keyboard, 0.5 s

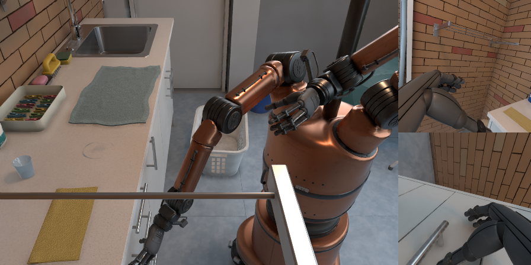R -193 924 610, -72 69 2, -1 2 -100, 81, tips 13 -10 103, 18 89 104, 3 90 105, -13 86 103. L 159 402 616, -90 43 -1, 9 21 97, 81, tips 13 10 103, 18 -89 104, 3 -89 105, -11 -90 102. Camera 1613, 0 59 81, 100 0 0

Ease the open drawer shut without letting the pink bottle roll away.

R> a5 ring 2 5 -2
